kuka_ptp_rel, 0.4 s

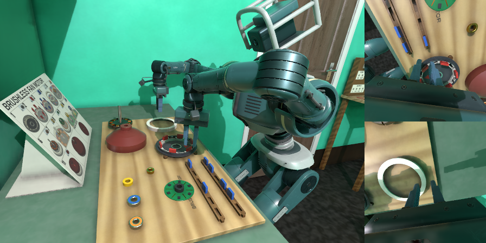R joints 98 74 -91 116 -85 95 -138, 387 -336 78, -1 1 -100, -1 -100 -1, 28. L joints 117 26 -109 116 -70 74 -38, 364 61 86, 0 -1 -100, 86 -51 0, 20. Torso joints 268. Base. Camera 611 671 431, -31 -87 -38, -95 31 5

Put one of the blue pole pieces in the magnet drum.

R: PTP_REL {A1 0.06, A2 -0.03, A3 0.05, A4 -0.01, A5 0.06, A6 0.10, A7 0.03}
L: PTP_REL {A1 1.86, A2 3.72, A3 -4.28, A4 0.76, A5 -0.18, A6 -1.28, A7 12.00}
